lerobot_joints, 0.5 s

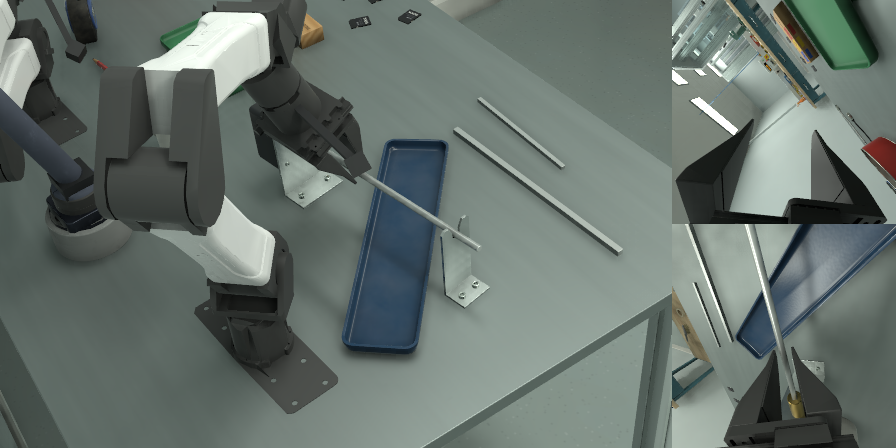R joints 41 -29 137 52 103 -56, 259 -227 91, 40 4 -92, -91 -7 -40, 20. L joints -56 -89 171 21 27 26, 256 303 137, 99 -13 -10, 5 80 -60, 75. Camera -238 -1011 886, 37 63 -69, 79 -60 -12
{"right_j1.pos": 40.7, "right_j2.pos": -29.0, "right_j3.pos": 137.0, "right_j4.pos": 52.5, "right_j5.pos": 103.3, "right_j6.pos": -56.2, "right_grip.pos": 27, "left_j1.pos": -56.3, "left_j2.pos": -89.0, "left_j3.pos": 170.7, "left_j4.pos": 20.5, "left_j5.pos": 26.7, "left_j6.pos": 26.2, "left_grip.pos": 100}

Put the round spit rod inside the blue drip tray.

{"right_j1.pos": 40.6, "right_j2.pos": -29.2, "right_j3.pos": 137.2, "right_j4.pos": 52.2, "right_j5.pos": 103.4, "right_j6.pos": -56.6, "right_grip.pos": 0, "left_j1.pos": -56.3, "left_j2.pos": -89.0, "left_j3.pos": 170.7, "left_j4.pos": 20.5, "left_j5.pos": 26.7, "left_j6.pos": 26.2, "left_grip.pos": 100}
